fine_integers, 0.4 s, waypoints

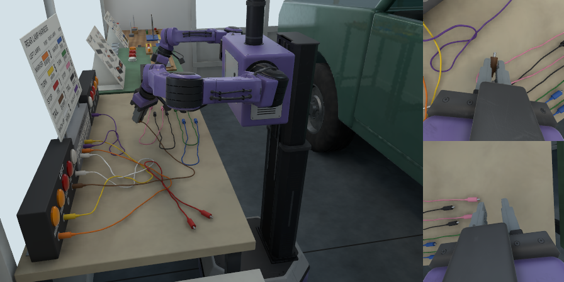R 400 -410 119, 42 1 -91, 0 -100 -1, 30. L 475 -43 87, 36 -35 -87, -70 -71 0, 12. Base. Camera 423 1214 626, -16 -87 -46, -98 18 0
39975,-41014,11916,-30610,-13,-6827,3007,47538,-4347,8685,26467,-10807,7122,1245,0,0,0

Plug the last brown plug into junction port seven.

39959,-41018,11916,-30606,-17,-6822,3007,56089,-4720,8656,29318,-4347,8004,6,2,0,-2
